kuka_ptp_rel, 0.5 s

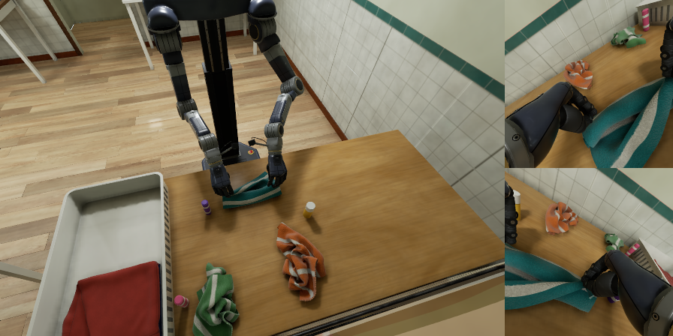R joints -4 26 -10 68 0 -45 18, 641 -93 876, 19 17 -97, 98 -3 19, 0, tips 15 45 124, 22 51 126, 4 56 126, -12 44 119, -27 49 109. L joints 27 44 -72 66 16 -40 47, 648 90 877, 18 -18 -97, -98 3 -19, 0, tips 12 -44 121, 23 -49 125, 3 -55 125, -13 -51 122, -28 -53 109. Torso joints 670. Base. Camera 1154 -122 1733, -58 15 -80, 26 96 -1

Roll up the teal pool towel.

R: PTP_REL {A1 -0.11, A2 3.70, A3 0.15, A4 -5.89, A5 1.13, A6 1.07, A7 -0.59}
L: PTP_REL {A1 -3.63, A2 2.88, A3 1.11, A4 -6.21, A5 4.53, A6 1.95, A7 -1.85}
L: SET_middle({middle_x 1.0, middle_y 0.8, middle_z -0.1})
